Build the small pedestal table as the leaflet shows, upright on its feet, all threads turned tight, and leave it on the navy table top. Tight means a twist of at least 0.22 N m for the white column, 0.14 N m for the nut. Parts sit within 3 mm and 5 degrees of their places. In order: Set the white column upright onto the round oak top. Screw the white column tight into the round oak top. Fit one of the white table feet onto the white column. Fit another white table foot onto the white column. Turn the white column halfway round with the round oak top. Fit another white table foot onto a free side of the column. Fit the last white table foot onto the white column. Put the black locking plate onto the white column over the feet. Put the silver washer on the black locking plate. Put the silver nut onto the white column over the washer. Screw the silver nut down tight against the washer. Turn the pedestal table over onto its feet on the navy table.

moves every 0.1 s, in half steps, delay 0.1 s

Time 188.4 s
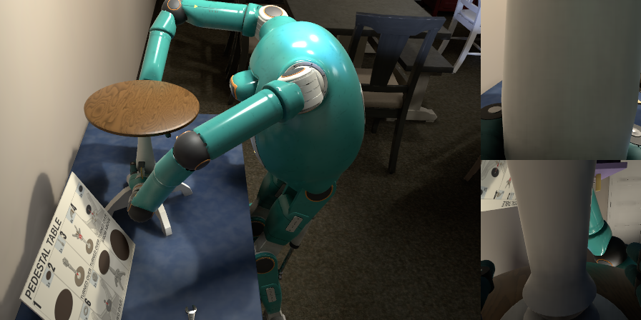C535 R444687555510500400600500510126t500427646i512572647m488572647e454637666 L441728575491500600600500509000t500510643i512493644m488493643e483665499

Rt500497499 Lt500526502i500473502m500472503
Rt500500499 Lt500529501i500471501m500470501
R498500505t500501500 L501500493t500524501i500470501m500476502
R497500517 L503500483t500528500i500470500m500471500
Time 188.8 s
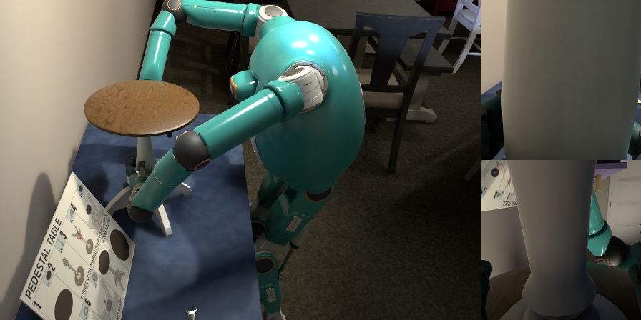C535 R444687555510500400600500510126t500425646i512574646m488574647e454637666 L441728575491500600600500509053t500537645i512467647m488465647e483665499

R496500536 L504500464t500528500i500475500m500471500
R494498555 L504498446i500482500m500477499
R494498575 L508500424t500511500
R493498596e515476560 L515500407i500493499m500496499
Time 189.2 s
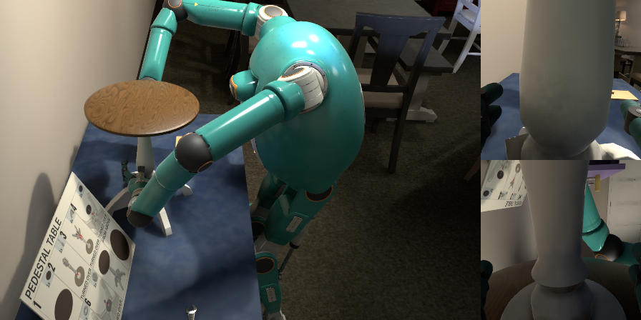C535 R443688563509500400600500509126t500425646i512574646m488574647e455635672 L442728567490500600600500510120t500570646i512434648m488430647e485665496

R507500606e520474569 L529500400t500502500i500495499e537498454
R530500606e528480580 L549498403t500503499e545492448
R547502604e539496597 L567500407t500502500e546488449
R554498601499498498500e550502602 L574498412500500500500t500501500
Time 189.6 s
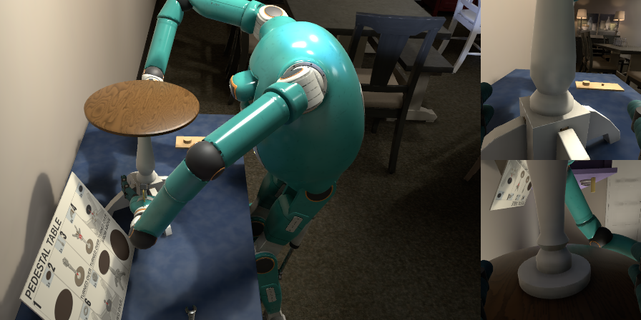C535 R446688588509500400600500509126t500425646i512574646m488574647e462630693 L450728543490500600600500510126t500575645i512427647m488426647e495663483

R554502592e551504591 L573500422e553494455
R547500579 L561498430
R537500564 L549500443
R526498547 L535500459
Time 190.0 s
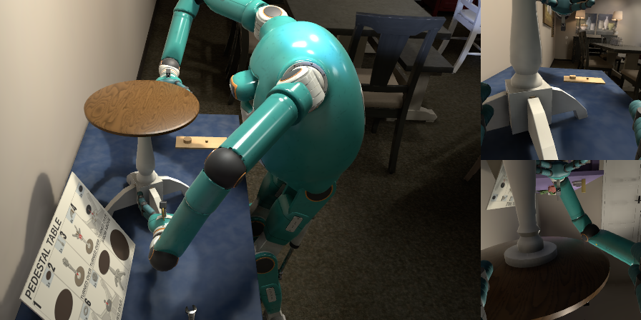C535 R457688606509500400600500509126t500425646i512574646m488574647e471630707 L464728528490500599599500510126t500575646i512426646m488426647e504662476

R516500528e522502525 L521500476
R505502511e511506512
Re501502502
hold
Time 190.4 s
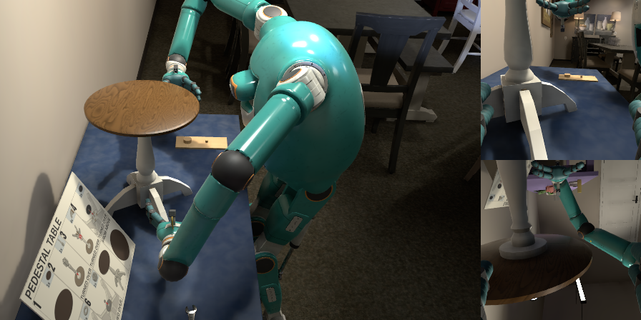C535 R461687613510500400600500510126t500425646i512574646m488574647e476629713 L469728522490500600600500510126t500575646i512426646m488426647e507661474

hold
hold
hold
R500500500
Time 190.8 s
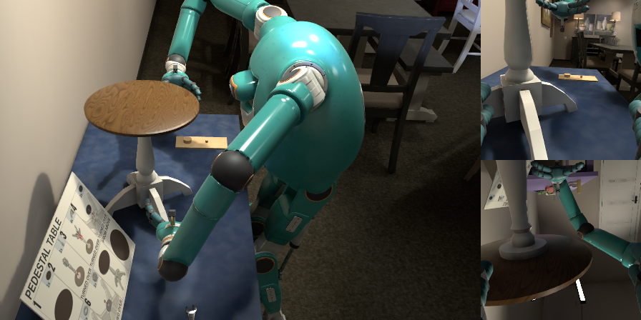C535 R461687612510500401599500510126t500425646i512574646m488574647e476629713 L469728522490500600600500510126t500575646i512426646m488426647e507661474

hold
hold
hold
hold
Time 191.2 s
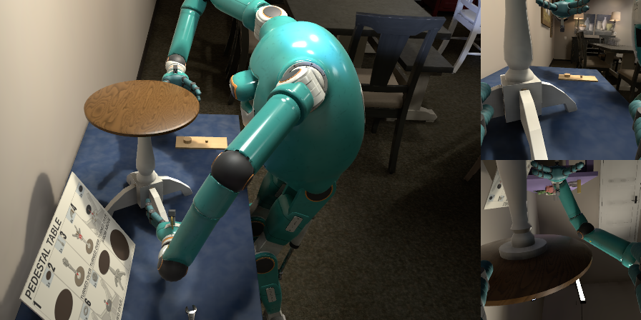C535 R461687612510500401599500510126t500425646i512574646m488574647e476629713 L469728522490500600600500510126t500575646i512426646m488426647e507661474

hold
hold
hold
hold
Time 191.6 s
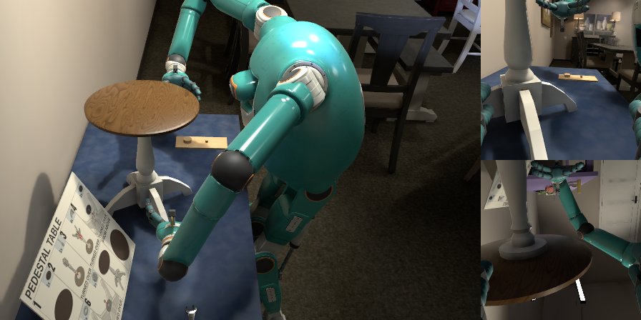C535 R461687612510500401599500510126t500425646i512574646m488574647e476629713 L469728522490500600600500510126t500575646i512426646m488426647e507661474

done
